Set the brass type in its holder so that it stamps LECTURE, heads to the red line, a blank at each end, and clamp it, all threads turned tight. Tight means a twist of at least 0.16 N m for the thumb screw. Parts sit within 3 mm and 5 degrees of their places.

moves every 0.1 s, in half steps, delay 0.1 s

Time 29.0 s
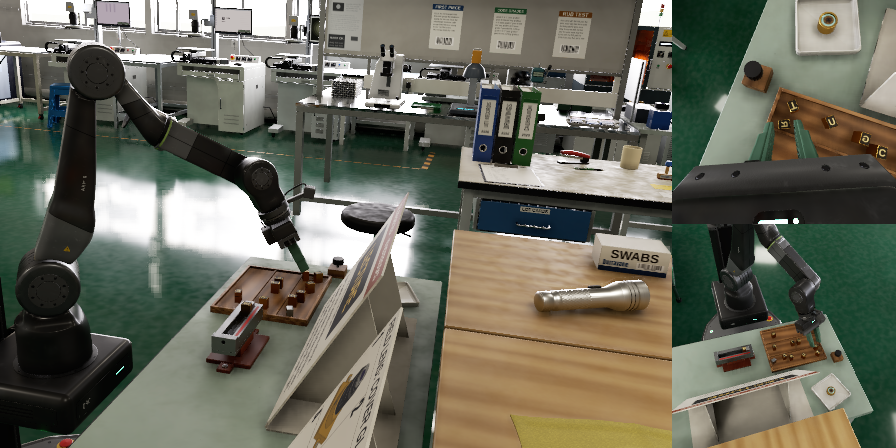C519 R490634574545588510521501402026e388530554

R499512498
hold
hold
R497500499500500500486
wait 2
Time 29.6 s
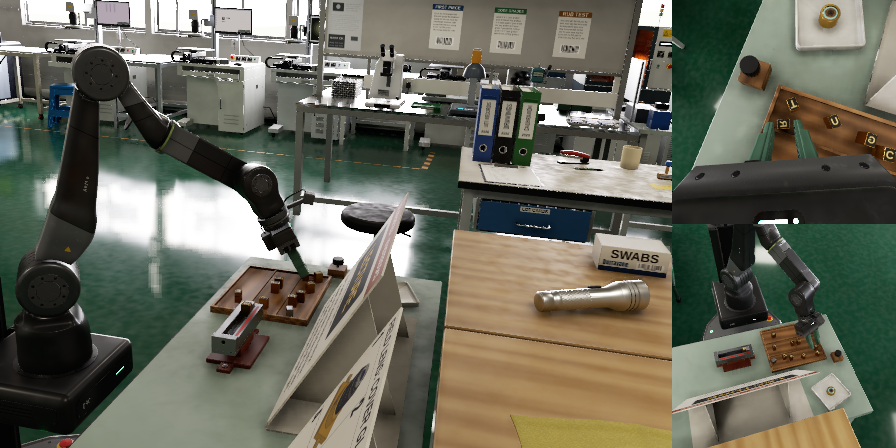C519 R490636574546588510521501402026e390530554

hold
hold
hold
R500498500500500500496
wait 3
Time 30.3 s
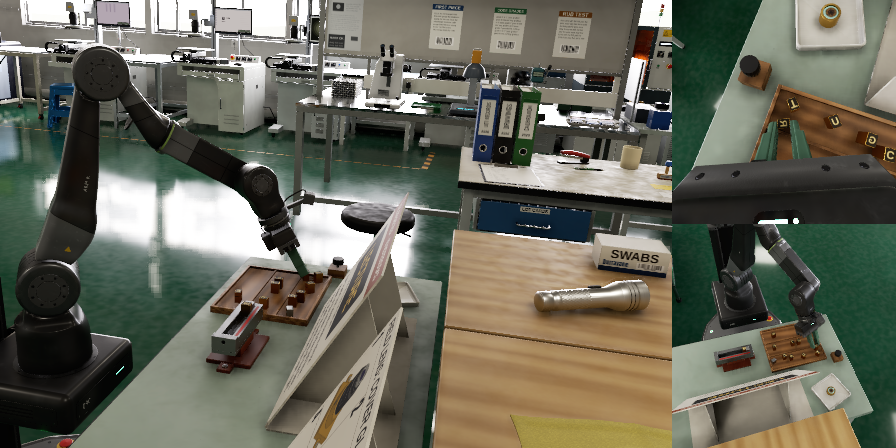C519 R490636574545589510521500402016e390530555

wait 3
R499486498
R499470498
R498444497
R497426490500496500500
R488426468500486500500
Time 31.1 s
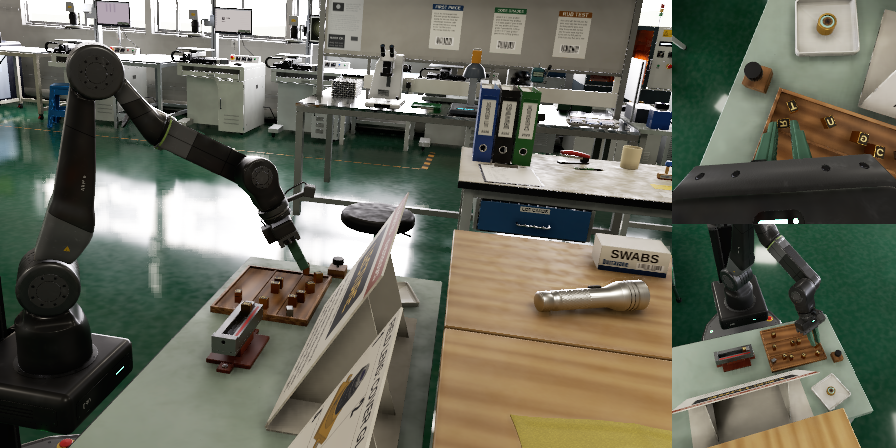C519 R490630574545588510521500402016e387529553

R481440441500474500500
R475464419500464500500
R470486408500458500500
R470498404500456500500
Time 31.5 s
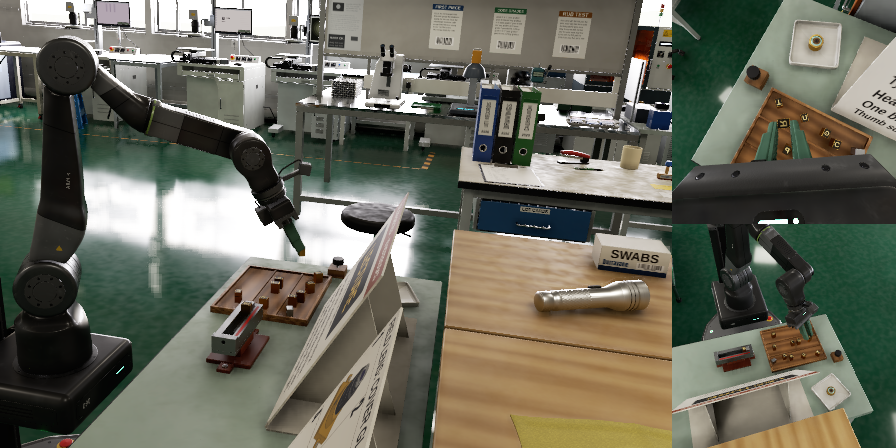C519 R487618563543588518538501407016e378527547

R469500402498456501500
R469500402498454501500
R467500403498454501500
R467500403500456500500
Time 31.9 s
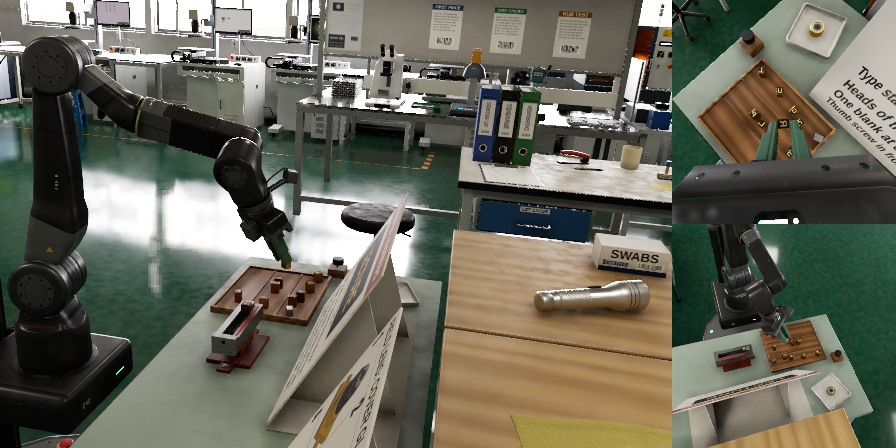C519 R480618542535588531566501425016e377527542

R467500403500456500500
R466502401498454501500
R466502401498454501500
R468502405498458501500
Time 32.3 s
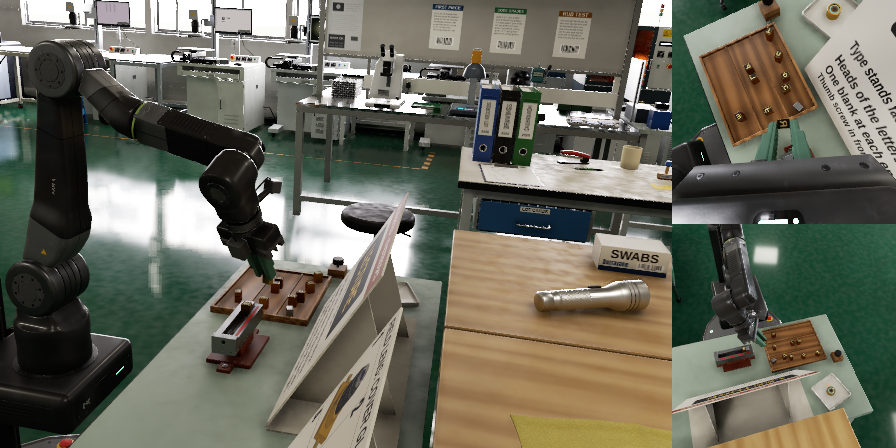C519 R473617521523588541587501450016e383528536

R471502413498462501500
R478502436500470500500
R485500460500480500500
R491500482
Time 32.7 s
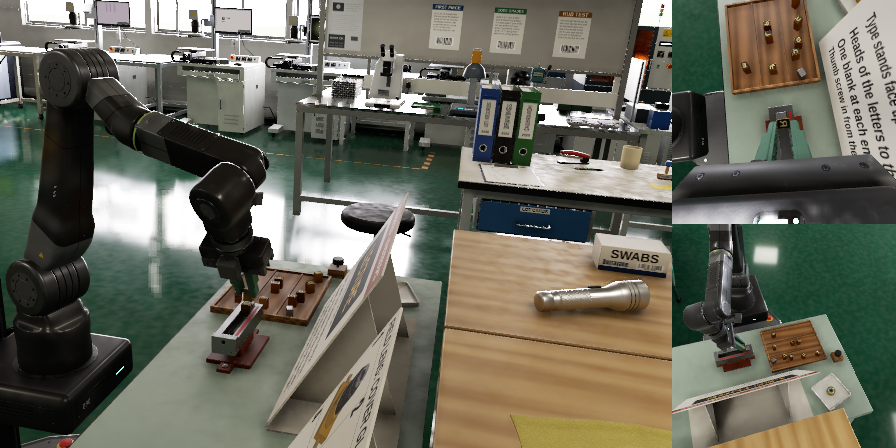C519 R467618503511588546597501476016e391531528

hold
hold
hold
hold
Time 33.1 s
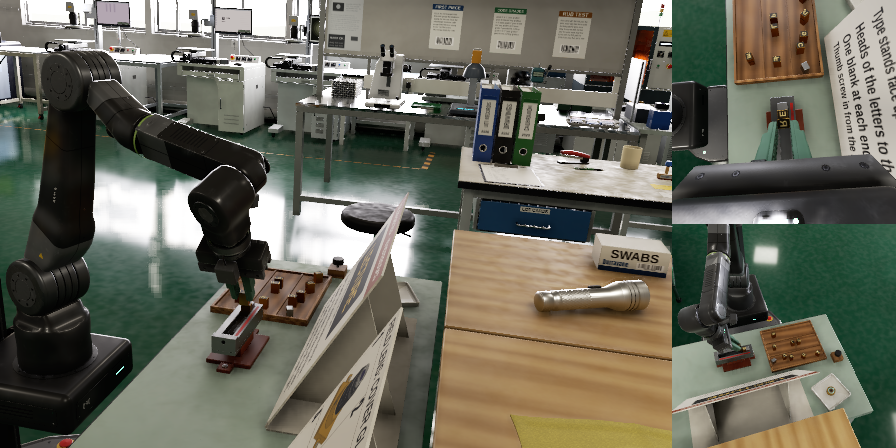C519 R467618501509588546598501479016e392531527

hold
R499498503
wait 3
R497510502499500498500
R497520502
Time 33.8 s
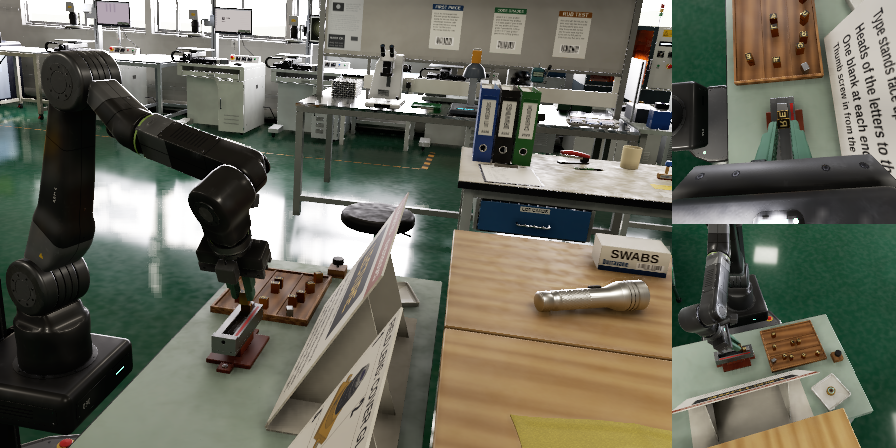C519 R467618501509588546598500479016e392531527

R497522502497500499500
R498518501
R498516501
R498514501
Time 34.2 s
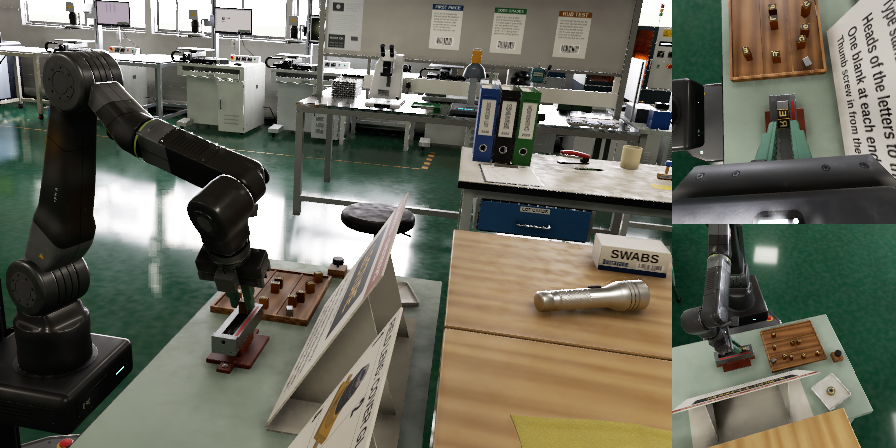C519 R466623501510589545598500479016e393531527

R498512501
R499508503
R500506504
R500502507500500500510
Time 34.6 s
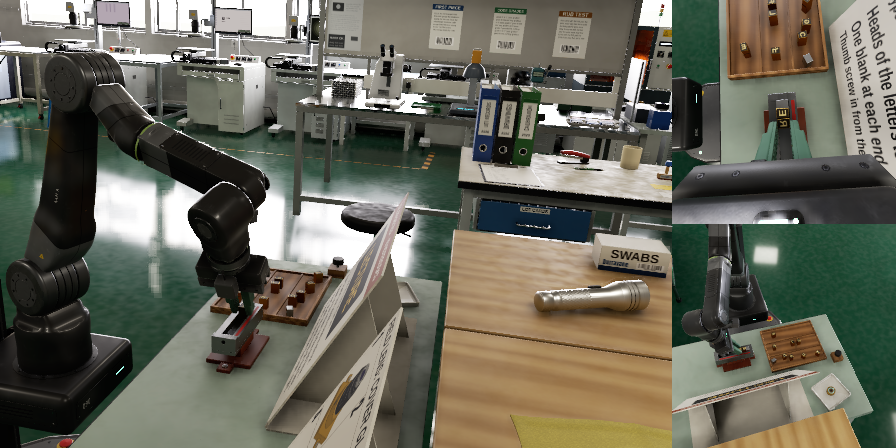C519 R466625502510589545598500479016e394532526

hold
hold
R499500503
hold
